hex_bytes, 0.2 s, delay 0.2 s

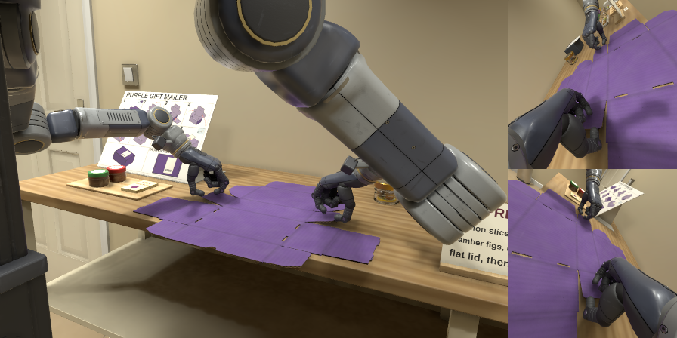R 179 313 835, -9 99 11, -61 -14 78, 14, tips 15 25 109, 18 65 107, 6 43 74, -10 40 66, -22 39 59. L -110 314 982, 14 99 0, -99 14 3, 13, tips 15 -26 109, 18 -65 108, 6 -43 74, -10 -40 66, -21 -39 60. Base. Camera 329, 0 23 97, 100 -2 0

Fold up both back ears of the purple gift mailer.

8708FF765800800800EBB80480B7F280080080080080080080080080080080080086E70175E80C7F87FDECA8097F87F4800800800800800800800800800800800800800800800
